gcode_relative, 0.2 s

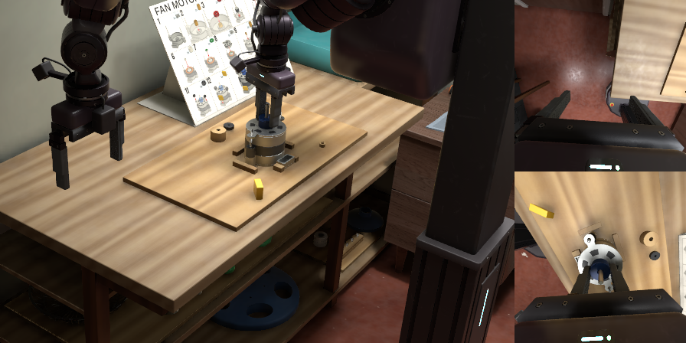R 436 -203 111, 0 0 -100, 96 -26 1, 35. L 399 369 252, 0 0 -100, 0 -100 0, 110. Base. Camera -479 1218 953, 47 -72 -50, -82 -57 6

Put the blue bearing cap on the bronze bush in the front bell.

T1 G91 G1 X-0.4 Y0.2 Z-4.7 A0.0 B0.0 C0.0 S25.5
T2 G91 G1 X0.4 Y0.2 Z-0.2
